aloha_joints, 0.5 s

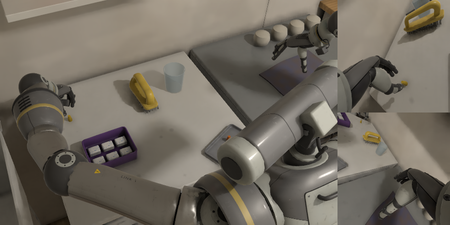R joints 137 82 -78 125 -88 73 -159, 600 -280 179, 0 0 -100, 91 42 0, 81, tips 13 -10 103, 18 89 104, 3 90 105, -11 90 102, -24 88 86. L joints -50 129 81 55 120 -58 -44, 826 372 57, 0 0 -100, -77 64 0, 27, tips 12 -19 105, 20 -59 106, 6 -59 105, -8 -34 55, -18 -33 50. Torso joints 111. Camera -30 436 897, 61 -30 -73, -43 -90 1
[-0.868, 2.250, 1.407, 0.964, 2.103, -1.021, -0.765, 0.34, 0.012, -0.019, 0.105, 0.020, -0.059, 0.106, 0.006, -0.059, 0.105, -0.008, -0.034, 0.055, -0.018, -0.033, 0.050, 2.391, 1.423, -1.360, 2.178, -1.529, 1.282, -2.778, 1.00, 0.013, -0.010, 0.103, 0.018, 0.089, 0.104, 0.003, 0.090, 0.105, -0.011, 0.090, 0.102, -0.024, 0.088, 0.086, 0.111]

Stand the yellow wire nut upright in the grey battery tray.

[-0.923, 2.255, 1.404, 0.959, 2.116, -0.969, -0.793, 0.32, 0.012, -0.021, 0.105, 0.020, -0.058, 0.106, 0.005, -0.058, 0.105, -0.008, -0.033, 0.055, -0.018, -0.033, 0.049, 2.391, 1.424, -1.359, 2.178, -1.529, 1.282, -2.777, 1.00, 0.013, -0.010, 0.103, 0.018, 0.089, 0.104, 0.003, 0.090, 0.105, -0.011, 0.090, 0.102, -0.024, 0.088, 0.086, 0.111]
